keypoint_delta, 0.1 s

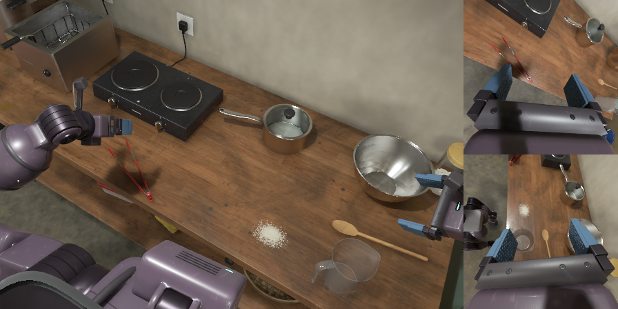R 404 632 392, -60 56 57, 44 -36 82, 94. L -287 713 655, 34 70 63, 94 -24 -24, 94. Camera 1052, 3 78 63, 100 -4 0

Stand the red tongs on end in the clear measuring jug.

R527500481500500499500500500 L514548521481501524477506488
